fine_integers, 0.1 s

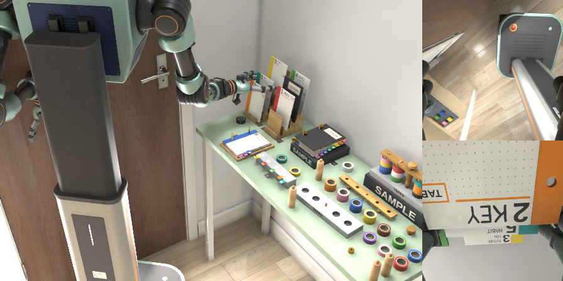R 612 -457 166, 66 -73 -14, 74 67 0, 100, tips 0 -61 146, 12 57 146, -12 57 147. L 140 242 138, -1 1 -100, -2 -100 -1, 126, tips 0 75 145, 12 -74 147, -12 -74 147. Base. Camera -1242 -590 1206, 80 15 -58, 17 -98 -2
61185,-45738,16618,7070,16010,-6185,10026,0,-6079,14627,1152,5659,14641,-1152,5656,14683,14032,24248,13846,-31318,334,109,12610,0,7515,14544,1152,-7409,14653,-1152,-7409,14653,0,0,0

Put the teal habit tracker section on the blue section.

61324,-45848,17706,7069,16011,-6184,8495,0,-4512,14728,1151,4403,14746,-1152,4519,14786,14043,24234,13847,-31315,334,103,12610,0,7516,14543,1151,-7410,14652,-1152,-7410,14652,-4,4,0
